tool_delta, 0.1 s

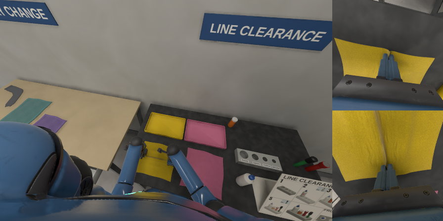R 39 896 249, 0 100 1, 23 -1 97, 4. L -171 896 296, 0 100 0, 22 0 98, 2. Base. Camera 1750, 0 78 62, 100 0 0

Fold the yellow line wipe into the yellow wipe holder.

R499500475497500500502 L500501475496500501499 B500500500
